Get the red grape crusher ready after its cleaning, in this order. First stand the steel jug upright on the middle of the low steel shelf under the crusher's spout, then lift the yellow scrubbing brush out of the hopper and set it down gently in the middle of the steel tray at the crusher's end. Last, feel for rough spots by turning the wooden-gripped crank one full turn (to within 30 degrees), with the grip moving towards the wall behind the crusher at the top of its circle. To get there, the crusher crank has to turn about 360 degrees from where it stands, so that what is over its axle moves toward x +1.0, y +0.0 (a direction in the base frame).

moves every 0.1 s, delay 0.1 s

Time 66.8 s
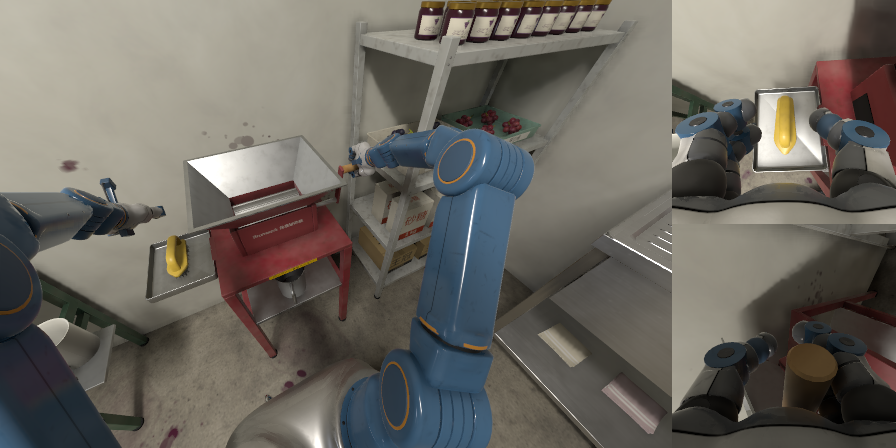C546 R513608436458557570526582449011t500482616i515517617m484515616e551547326 L367606360467569564589501546048t500536616i515465617m485465617e427536269

R491500519504502501500m500502501
R495500510
R499500503m501501500
R500500500501500500500m501501500
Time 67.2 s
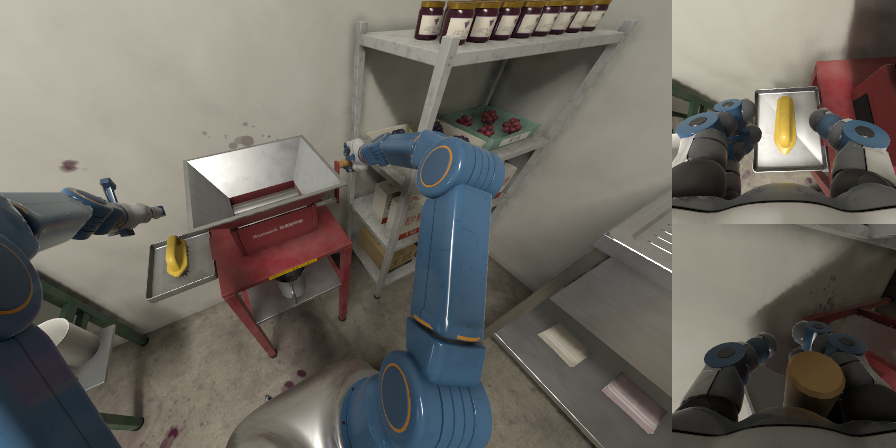C546 R509608443459553574524585452012t500482616i515517617m484517617e547552331 L367606360467569564589500546048t500536616i515465617m485465617e427536269

R500500499
R501500499
Rt500497500i500502500m500502500
R502499497499500500500t500492500i500508500m500508500
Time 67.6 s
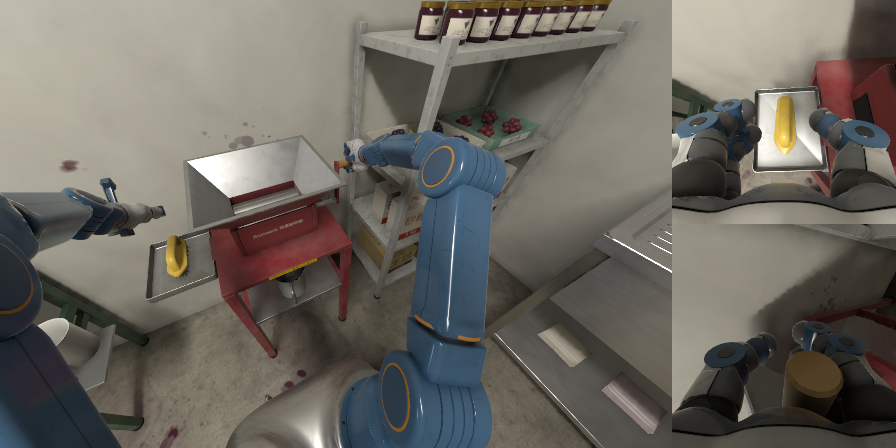C546 R509608443459553574524585453013t500482616i515517617m485517617e547553331 L367606360467569564589500546048t500536616i515465617m485465617e427536269

R503499494t500487500i500513500m500513500
R504498491499499500500t500483500i500518500m500517500
R505498491498499499500m500514500
R504499492
